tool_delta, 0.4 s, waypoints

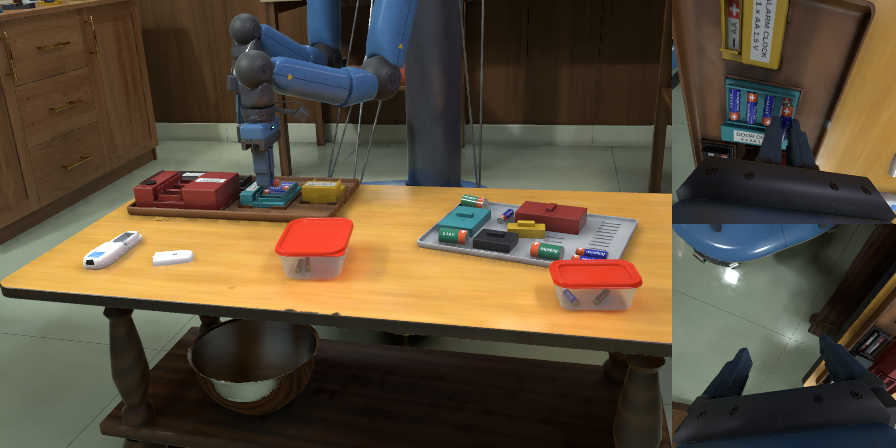R -248 399 1795, -7 99 -9, 36 -6 -93, 94. L -174 440 1435, 0 100 0, -29 0 -96, 13. Base. Camera 505, -2 36 93, 100 6 0

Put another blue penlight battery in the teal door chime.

R500500500 L500500521499499500515 B500500500
